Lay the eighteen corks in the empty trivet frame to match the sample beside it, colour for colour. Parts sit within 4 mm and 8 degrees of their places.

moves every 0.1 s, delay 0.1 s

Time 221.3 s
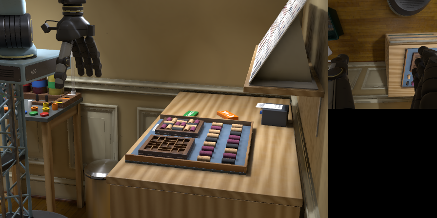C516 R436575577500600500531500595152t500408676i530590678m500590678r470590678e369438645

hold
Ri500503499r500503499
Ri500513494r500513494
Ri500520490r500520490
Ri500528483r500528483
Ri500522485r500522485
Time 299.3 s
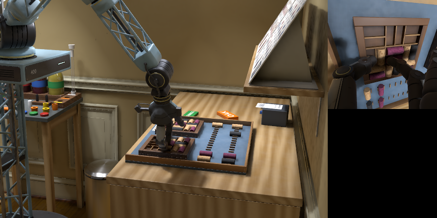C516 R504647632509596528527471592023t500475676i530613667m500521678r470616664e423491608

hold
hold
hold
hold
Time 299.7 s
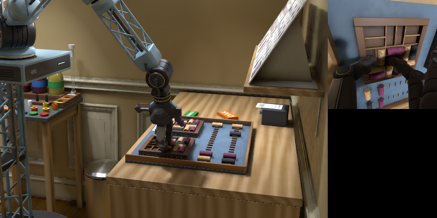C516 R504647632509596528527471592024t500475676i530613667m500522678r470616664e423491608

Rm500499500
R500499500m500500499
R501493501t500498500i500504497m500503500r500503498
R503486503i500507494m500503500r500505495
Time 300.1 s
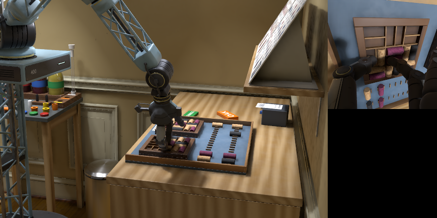C516 R504647632509596528527471592023t500475676i530613667m500522678r470616664e423491608

R515480511498500499500i500508494r500506495
R529480521497499499500m500501500r500505496
R544486531496499499500i500505496r500508493
R552494537495499498500i500505496r500505496
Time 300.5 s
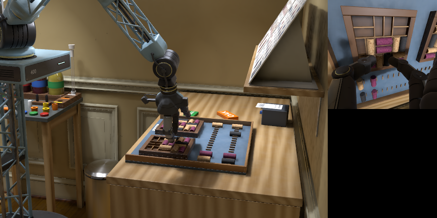C516 R513639638510596525526473593028t500473676i530620661m500525678r470621660e425487613

R556499540494500498500
R557500540494500497500i500502498
R557499540494499497500i500502498
R556499539494499497500
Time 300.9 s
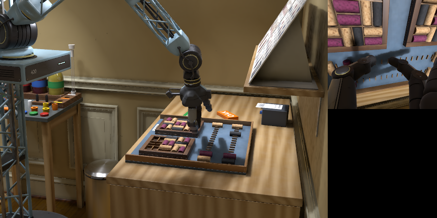C516 R536639655513598518525480595028t500473676i530622659m500525678r470624657e441489630

R557500540494500497500i500503497
R557500540494500497500
R553501538495500497500
R549502534495500497500
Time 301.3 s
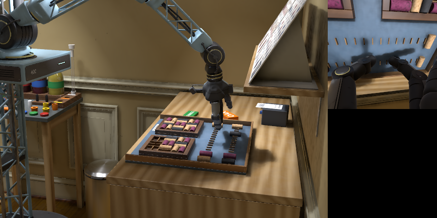C516 R561639673516598510523487596028t500473676i530622659m500525678r470625657e459499653

R538509526496500497500i500504496
R526516518497500498500
R514516509498500498500
R506511502
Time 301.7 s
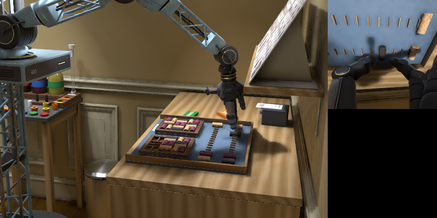C516 R573643682517598505523491597028t500473676i530622659m500525678r470625657e465507662

R501505500
hold
hold
hold
R500508500
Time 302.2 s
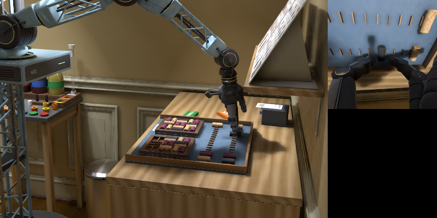C516 R574645682518598505523491597028t500473676i530622659m500525678r470625657e467510663

R500515500
R500517500499500500500
R501511500
R500506500
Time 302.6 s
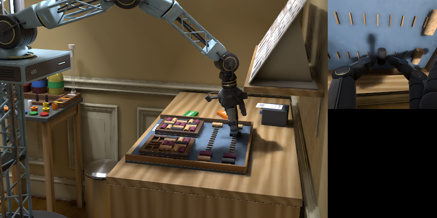C516 R574650682518598505523491597028t500473676i530622659m500525678r470625657e468513664

R500503499t500503500i500502498m500498500
R500502499t500506500m500495500
R500501500
Rt500506500i500503497m500495500
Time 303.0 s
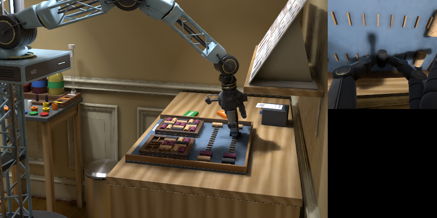C516 R574652682519598504523492597024t500475676i530621660m500523678r470625657e469514664

Rm500495500
Rt500504499i500502498m500495499r500498502
Ri500500499r500495504
R499499500t500505498i500499501m500494498r500494505
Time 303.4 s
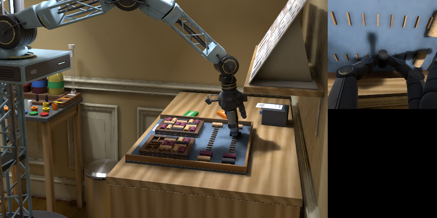C516 R574652682519598504523492597016t500480676i530620661m500519678r470624658e469514664

R499493499i500499501r500495504
R498484498t500504499r500493505
R491472493501500501500i500499500
R482466487r500494504
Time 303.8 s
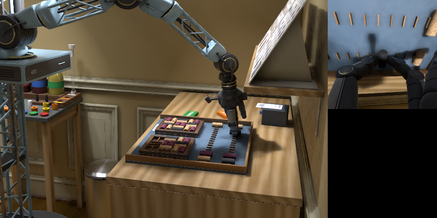C516 R574649682519598504523492597015t500481676i530618663m500519678r470618663e468512664

R467473475502500502500
R455486467502500503500i500495503r500497502
R448496461502500504500
R446499460502500504500
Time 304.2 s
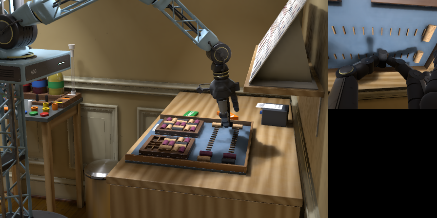C516 R561639672517598506523490597015t500481676i530615664m500519678r470612667e459498655

R445501460502500504500
R445501459502500504500
R445501459502500503500
R446500460502500503500
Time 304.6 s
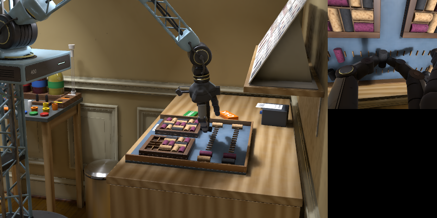C516 R539639656512599508524489597015t500481676i530611667m500519678r470611667e447488642

R446500460502500504500
R449500461502500504500
R453502465502501503500
R458502469502501503500
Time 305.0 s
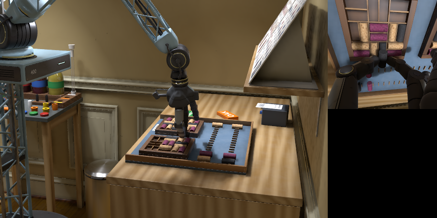C516 R517638639509599511524487596015t500481676i530611667m500519678r470611667e434482629

R467506476
R477509483501500502500
R488510491
R496507496
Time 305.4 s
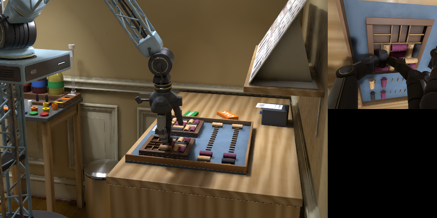C516 R503641628506599513525486596015t500481676i530611667m500519678r470611667e426480621

hold
R500501500
hold
hold
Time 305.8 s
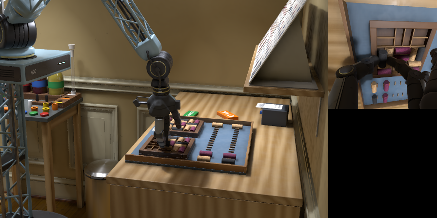C516 R502643627506599513525486596015t500481676i530611667m500519678r470611667e426482620

R501504499500499501500
R502509498
R503510499500499501500
R502507500t500502499i500499501m500496498
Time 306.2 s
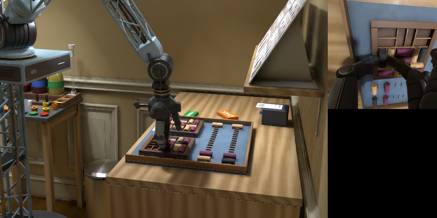C516 R502645627504599513524486596015t500481676i530611667m500519678r470611667e427483619

R501503500t500501500m500499500
R501501499t500499500i500501500m500501500
Ri500500499
Rt500499500m500501500
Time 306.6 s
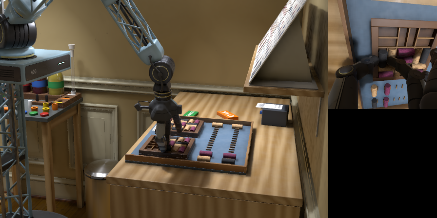C516 R503646626504599513524486596017t500480676i530612667m500520679r470611667e429485619

Rt500498500m500501500
Rt500497500m500503500
Rt500496500i500503499r500502499
Ri500504498m500501500r500504497
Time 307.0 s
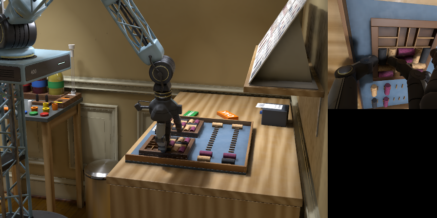C516 R503646627504599513524486596021t500478676i530611667m500522679r470611667e429485619

Ri500504498r500504497
hold
Ri500502499r500502499
Ri500505496r500505496
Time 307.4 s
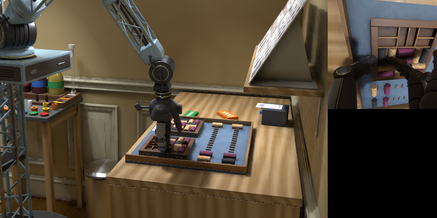C516 R503646627504599513524486596024t500475676i530616664m500522679r470615664e429485619

Rr500505496
Ri500505496r500505496
hold
hold
hold
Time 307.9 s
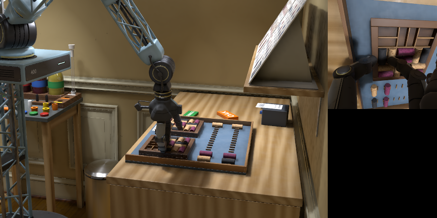C516 R503646627504599513524486596024t500475676i530622659m500522679r470621660e429485619

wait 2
R501493501
R503486504t500498499i500501499m500502499r500502499
R509481515i500502498r500502498
R517482527500500499500m500502500r500502498
R527488539499500498500t500499500i500502498
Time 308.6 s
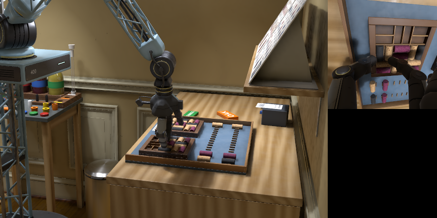C516 R505641631504599513524486596026t500474676i530623658m500524678r470623658e429481623

R533495548498500498500
R536499553r500501499
R537500555499500498500
R537500554499500497500
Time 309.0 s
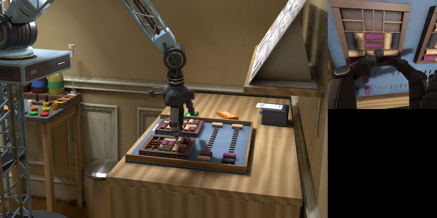C516 R517638648506599511524488596028t500473676i530624657m500525678r470624657e437481634

R537500555498500497500
R537499555
R537499555498500498500
R537500554499500497500
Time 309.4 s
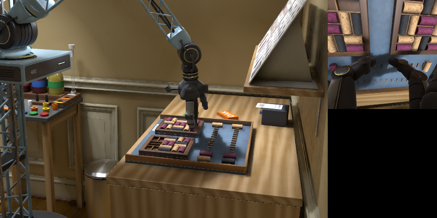C516 R532638671509599509524489597028t500473676i530624657m500525678r470624657e448484650

R537500554499500497500
R535500552499500497500
R534500550498499497500
R530502545
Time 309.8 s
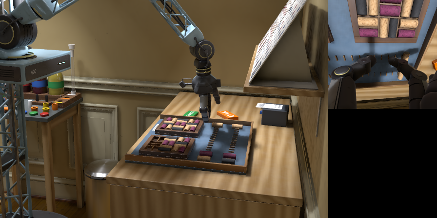C516 R547639693512599507524490597028t500473676i530624657m500525678r470624657e457489666

R526506538499500498500
R518512525
R510516515499500498500
R504513506
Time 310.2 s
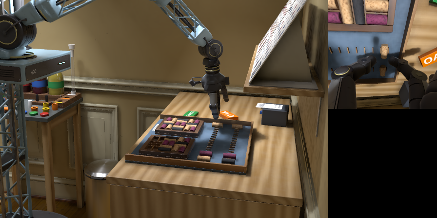C516 R558641709514599506523491597028t500473676i530624657m500525678r470625657e464497678

R501508502
hold
hold
hold
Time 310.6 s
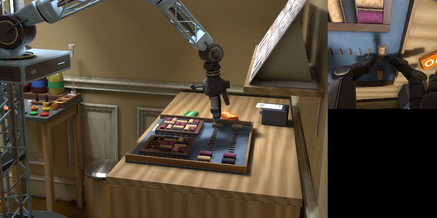C516 R559645711515599505523492597028t500473676i530624657m500525678r470625657e465500681

R500507499
R499515499
R499516500
R499511501
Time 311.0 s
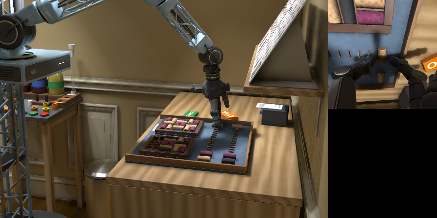C516 R559649711515599505523492597028t500473676i530624657m500525678r470625657e466501681

R500505500
R500503500t500501500m500498500
R500502500t500505500m500494500
hold
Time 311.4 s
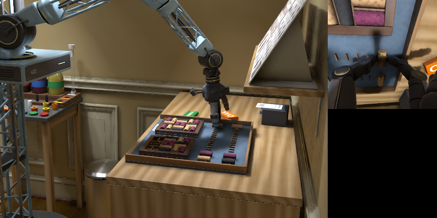C516 R559652711515599505523492597027t500474676i530624657m500524678r470625657e467503681

Rt500505500m500494500
Rt500505500m500496500
Rt500501500i500500501m500497499r500500501
Rt500502499i500496504m500495498r500496504
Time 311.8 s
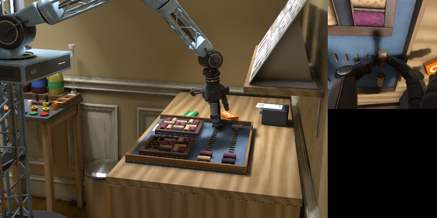C516 R559652711515599505523492597016t500479676i530625657m500518679r470625657e467503681

Rt500503499i500494505m500494498r500494505
R499492499501501500500i500493506r500493506
R497483498501505500500i500493505r500493506
R490471491502514500500i500493505m500496499r500492506
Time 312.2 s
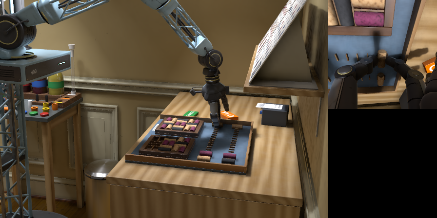C516 R559650711515599505524491597014t500479676i530619662m500517678r470619662e467503681

R480466483504522501500i500494504r500496503
R466474470505529501500
R455489460506533501500i500497502r500499501
R450499456506534501500
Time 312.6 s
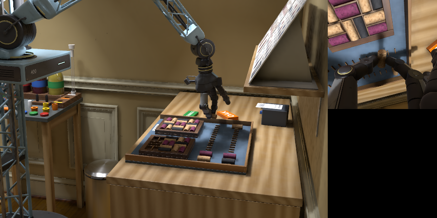C516 R549639702517598505555486582014t500479676i530612666m500517678r470614666e459489679

R449500456506534500500
R449500456505534499500r500501499
R449500456505534498500
R450501457505534498500
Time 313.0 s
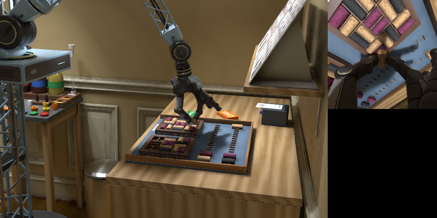C516 R528639683521598504587479544014t500479676i530611667m500517678r470613667e449475675

R450501457504534498500t500503499r500499500
R453501460503532498500
R458502464503529497500r500497502
R466506471502523497500
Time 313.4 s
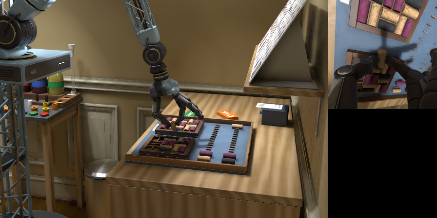C516 R508639665527596499596473497014t500479676i530611667m500517678r470612667e441467671

R475509478501518498500
R486509489500511499500
R495508496500506500500
hold
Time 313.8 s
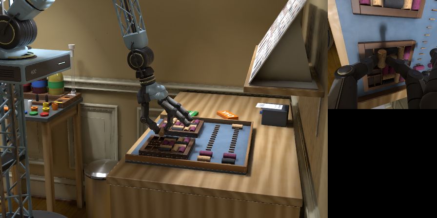C516 R499642657529595494592470475014t500479676i530611667m500517678r470610668e439466668

R500502500
hold
hold
R499504498
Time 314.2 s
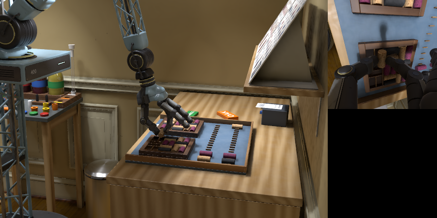C516 R499643657529596494592471474014t500479676i530611667m500517678r470610668e440467669

R498508497
R499510497
R500508498m500497499
R499505498t500501500m500499500
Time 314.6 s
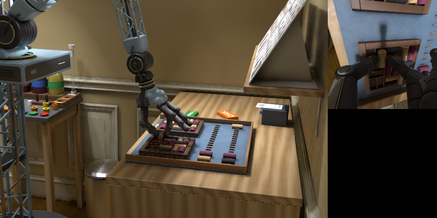C516 R499646656528596494592471474014t500479676i530611667m500517678r470610668e442469667

R499502498t500499500m500501500
R499500498501500500500
Rt500499500m500501500
Rt500498500m500501500
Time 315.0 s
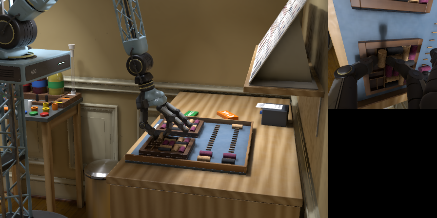C516 R498647656529596495592471474016t500478676i530611667m500518678r470610668e442470665

Rt500497500m500504500
Rt500498500
Rm500504500
R501499500m500503500
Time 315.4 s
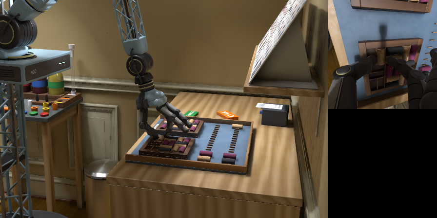C516 R498647656529596495592471474021t500476676i530611667m500521678r470610668e442470665

R502492499499497500500t500498500i500505497m500505500r500505497
R505484496499492501500t500497500i500509494m500503500r500509493
R516479487498479503500i500510492r500510492
R529480477497466505500i500508494r500508493
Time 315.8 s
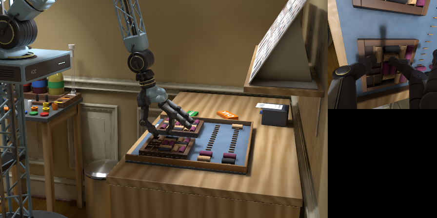C516 R500643655528596496594472482027t500474676i530617663m500525678r470616664e440468665

R539487468496458505500i500505495r500506495
R543495464495455505500i500504497r500504497
R545499463494455504500e503532449
R546500464493455502500r500501499
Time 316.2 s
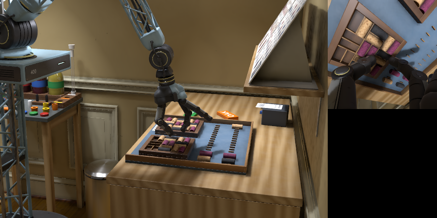C516 R516638642520598504589480542028t500473676i530624657m500525678r470624657e436472646

R544501466493456501500
R541503468493458500500
R534510473494464499500r500503497
R525516481495470498500
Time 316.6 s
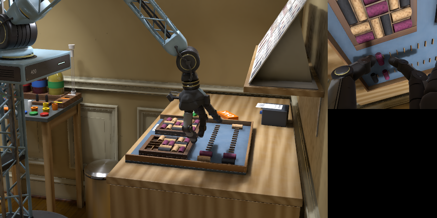C516 R534639629515599505547488587028t500473676i530625657m500525678r470622660e439487629

R513516490497480498500
R505511497498489498500
R500505500499496499500
hold
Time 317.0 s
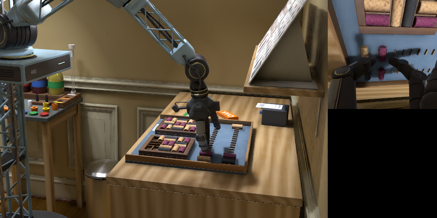C516 R539645625515599505523491597028t500473676i530625657m500525678r470622659e442498622

hold
R501507501
R502514503
R502516502
R501511501
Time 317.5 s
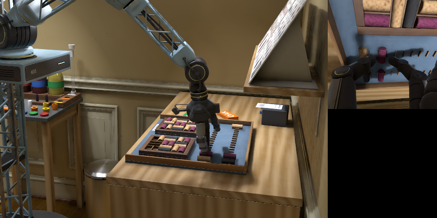C516 R539648626515599505523491597028t500473676i530625657m500525678r470622659e443500622

R500506501
R500503501t500502500m500498500r500502498
R500502500t500505500m500495500
R500501500t500505500
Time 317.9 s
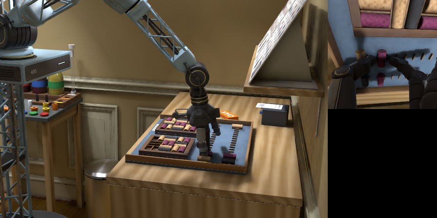C516 R540651626515599505523491597028t500473676i530625657m500525678r470622659e444502623

R500501500t500505500m500495500r500503497
Rt500505500m500495500
Rt500503499i500499501m500496499r500502498
Rt500503499i500496503m500496498r500499500
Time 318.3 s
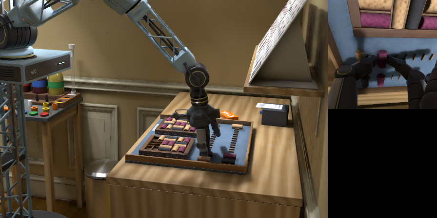C516 R540652626515599505523491597017t500479676i530625657m500519678r470621660e444503623

Rt500504499i500495505m500495498r500498501
R500498500i500495504r500499501
R499490501500503500500i500493505r500501499
R496480503500508500500t500503499i500494505r500502498
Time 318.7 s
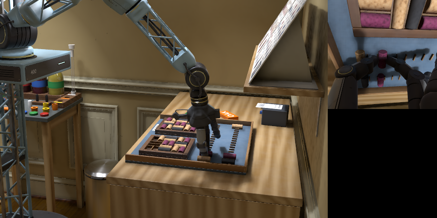C516 R540652626515599505523491597015t500480676i530620661m500518678r470615665e444503623

R487469510501521501500i500494504
R475465519503533503500i500495503r500497502
R463475528504540503500i500498501r500495503
R454490533504542503500i500499501r500495504
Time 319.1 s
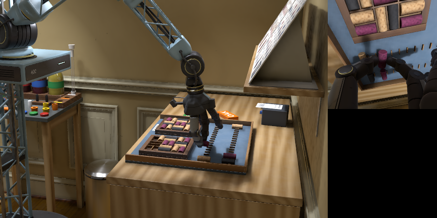C516 R533639631515599503556489582015t500480676i530611667m500518678r470615664e441484635

R450500536504543503500
R449500537505544502500
R449500537505544501500
R450501536505542500500i500499500r500501499
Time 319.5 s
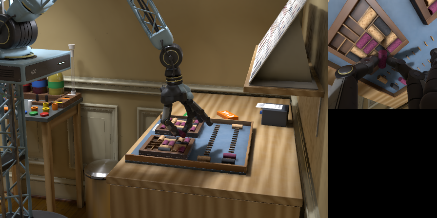C516 R514638644514599500591487540015t500480676i530611668m500518678r470612667e439473649

R457504532504537500500
R465508526503531500500
R478510515502521501500r500499500
R490510507502512501500
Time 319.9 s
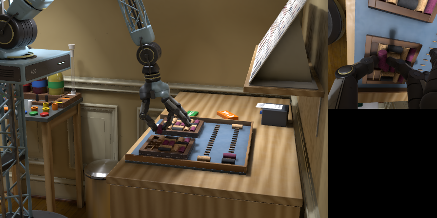C516 R496639656515599498598485486015t500480676i530610668m500518678r470612667e437465666

R498506502501505500500
hold
hold
hold
